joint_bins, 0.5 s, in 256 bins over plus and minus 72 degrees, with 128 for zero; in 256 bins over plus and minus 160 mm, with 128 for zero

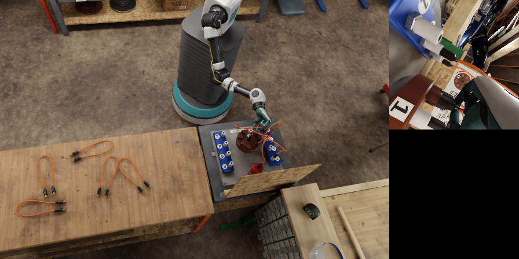R joints 39 24 74 -38 -50 -28, 615 -575 1003, 7 -98 -19, 100 7 0, 0, tips 19 40 103, 19 55 106, 6 45 63, -10 41 57, -22 41 52. Torso joints 275. Base. Camera 606 -1418 2387, -18 42 -89, 82 56 10

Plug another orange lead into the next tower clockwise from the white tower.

127 128 125 129 130 129 0 128 128 128 128 128 128 128 128 128 128 129 128 128 128 128 128 128 128 128
